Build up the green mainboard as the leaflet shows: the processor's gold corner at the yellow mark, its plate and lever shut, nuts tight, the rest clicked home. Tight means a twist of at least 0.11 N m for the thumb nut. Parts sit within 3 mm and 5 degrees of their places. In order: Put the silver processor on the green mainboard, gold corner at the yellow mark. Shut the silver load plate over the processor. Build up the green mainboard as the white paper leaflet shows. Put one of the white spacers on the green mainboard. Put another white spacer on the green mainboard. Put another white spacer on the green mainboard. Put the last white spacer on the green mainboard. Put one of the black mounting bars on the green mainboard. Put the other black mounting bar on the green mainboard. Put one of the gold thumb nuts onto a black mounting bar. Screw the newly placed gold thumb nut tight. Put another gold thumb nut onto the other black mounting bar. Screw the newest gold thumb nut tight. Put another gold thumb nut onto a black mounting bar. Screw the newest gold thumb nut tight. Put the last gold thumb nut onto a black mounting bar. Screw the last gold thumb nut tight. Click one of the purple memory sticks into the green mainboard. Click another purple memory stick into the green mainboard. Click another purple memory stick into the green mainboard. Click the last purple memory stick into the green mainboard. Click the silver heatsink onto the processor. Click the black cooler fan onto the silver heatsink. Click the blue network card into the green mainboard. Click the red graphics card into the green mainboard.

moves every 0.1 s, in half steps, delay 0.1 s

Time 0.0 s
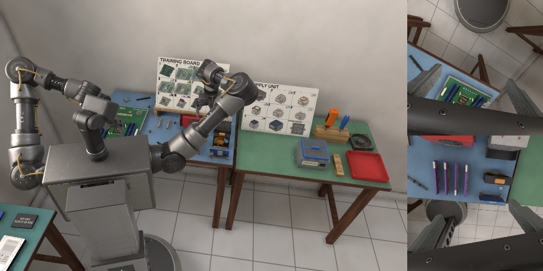C547 R521759524500600500598500520110e546674469 L404758479500600500402500480110e343671478

hold
L500492500
L500478500
L500468500
L498466499
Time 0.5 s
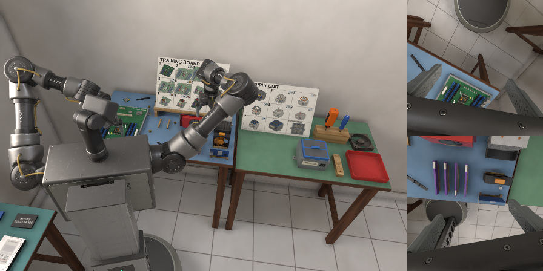C547 R521759525500600500598500520110e546674469 L404755479500600500402500480110e343670477

L498470499
L500476500
L500484500
L500490500
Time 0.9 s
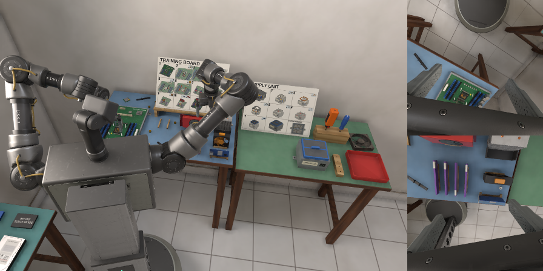C547 R521759524500600500598500520110e546674469 L404749479500600500402500480110e342666473

hold
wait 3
L498500499 B500500499
R501500498 L497500501 B499500498
R502500496 B499500496
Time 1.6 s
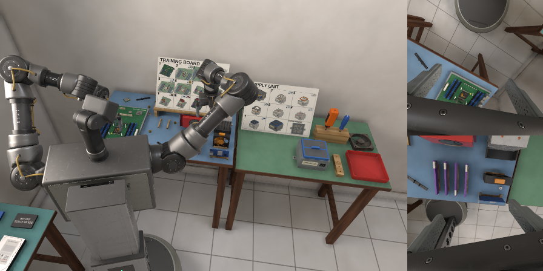C547 R521759524500600500598500520110e546674469 L404748479500600500402500480110e342666473

R506498494500502500500 L497500501500498500500 B499500495
R506498494 L496498503 B498500494
R504500497 L495500504500498500500 B497500494
R504500497 L494500503 B497500493
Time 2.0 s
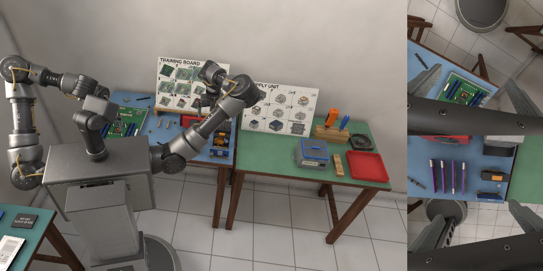C547 R524759522500600500598500518110e548675465 L405748480500600500402500481110e342666473

R503500495 L491500504500498500500 B497500492
R503500495500502500500 L488500505500496500500 B497500490
R505500496 L489500503 B497500490
L488498505500496500500 B497500489
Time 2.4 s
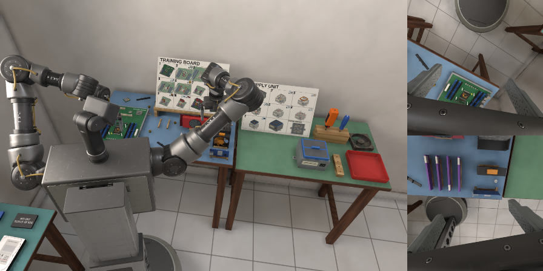C547 R527759517500600500599500515110e550675460 L405748480500600500402500481110e343666474

R504500497 L487498507500496500500 B496500488
R504498497 L487500507500496500500 B495500487
R503498495500502500500 L486500506500496500500 B495500486
R503500495 L484500505500494500500 B495500485
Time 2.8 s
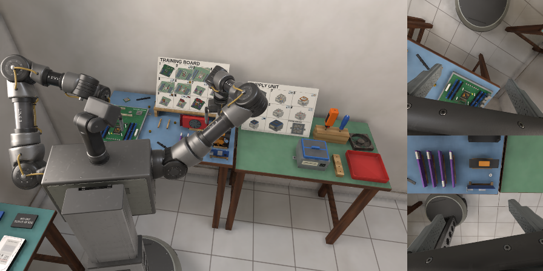C547 R533759510500600500600500510110e554675451 L406748480500600500402500482110e343666475

R502500496 L483500507500494500500 B495500484
R502500496 L482500508500494500500 B495500483
R502500496 L480500507500494500500 B494500482
R502500496 L480500507500494500500 B494500482
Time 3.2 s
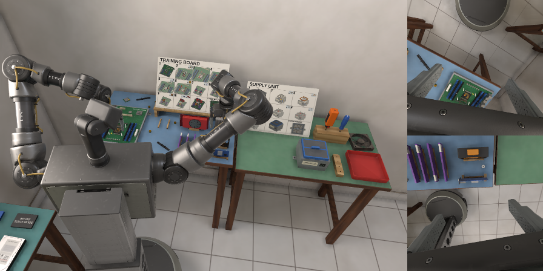C547 R539759502500600500600500505110e556675444 L406748480500600500402500482110e344667476

R502498496 L478500507502492501500 B494500482
L477500508500492500500 B493500481
R502500496500502500500 L476500510500492500500 B493500480
R503500495 L476500510500492500500 B493500479
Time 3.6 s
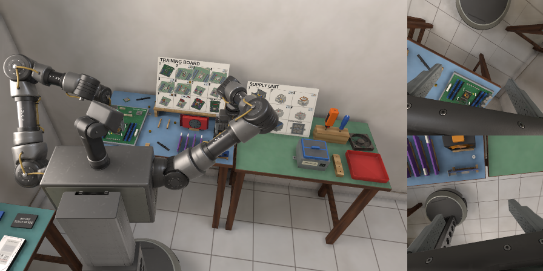C547 R545759492500600500600500499110e559676433 L407748480500600500402500482110e344668478

L476498510500492500500 B493500479
R502500496 L475500509500492500500 B492500478
L475500509500492500500 B492500478
R501500498 L474500511500492500500 B492500477
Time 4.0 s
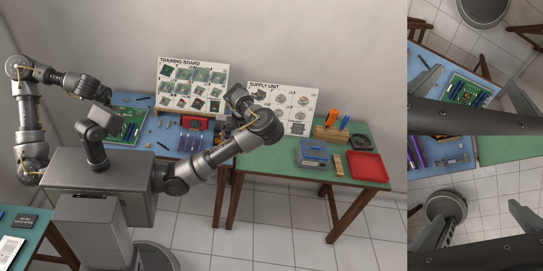C547 R552759480500600500600500492110e562676420 L407748480501600500402500483110e344668479

R501500498 L471500512500492500500 B492500476
R502500496500502500500 L471500512500492500500 B492500476
L472498510502490501500 B492500476
L472500510502490501500 B492500476
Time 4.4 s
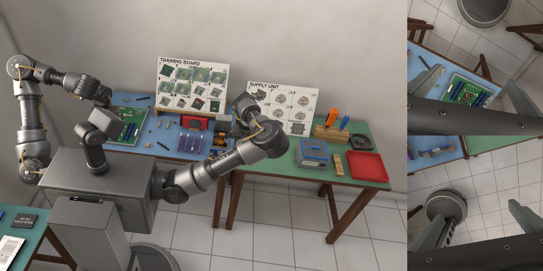C547 R558759467500600500599500484110e564676406 L407748480501600500401501484110e344670481

L471500512500490500500e472498492 B492500475
L468500513499490502500e472500494 B492500475
R501498498 L469498511500490500500e472504497 B492500475
L469500511500490500500e470506497 B491500475
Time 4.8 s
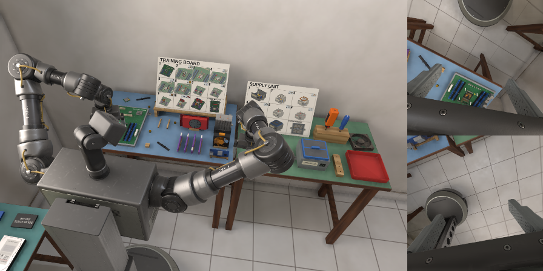C547 R563759452500600500597500477110e564676391 L408748480500600500401500483110e345670482

L469500511500490500500 B491500475
R498500499 L470500509500490500500 B492500475
R498500499 L469500511500490500500 B492500474
L470500513500490500500 B491500475
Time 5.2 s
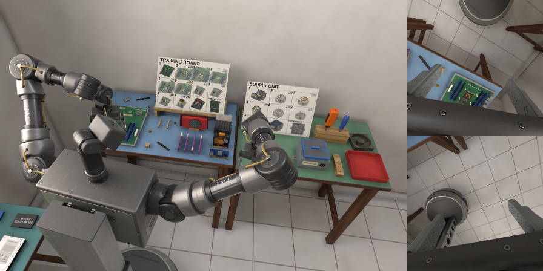C547 R567759437500600500595500469110e564676376 L408748480501600500401501483110e345671484

L468500513500490500500 B491500475
L468498510500490500500 B492500475
L469498511500490500500 B492500475
R499500502 L471500512499490502500 B491500476
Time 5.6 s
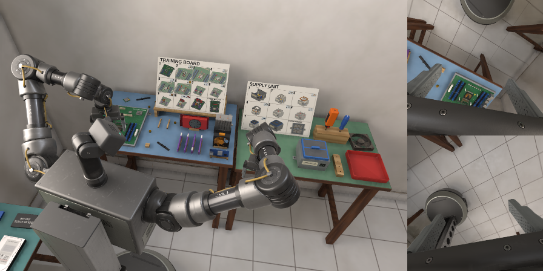C547 R570759422500600500593500462110e562676362 L408748480501600500401501483110e345673486

R500500504 L469502511499490502500 B491500476
L469500511502490501500 B492500476
L469500511502490501500 B492500476
L471500512500490500500 B492500477
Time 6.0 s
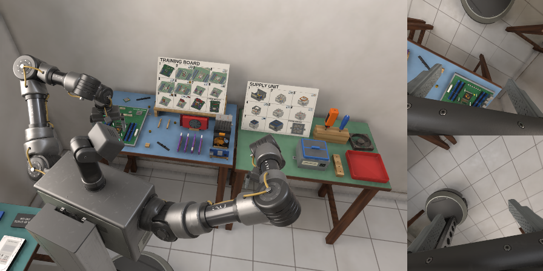C547 R572759408500600500590500455110e559676348 L408748480500600500401500483110e346674487

R499500502 L472500510500490500500 B493500478
L470500509500492500500 B493500478
L472500510500492500500 B492500478
R499500502 L472500510500490500500e472500492 B493500479
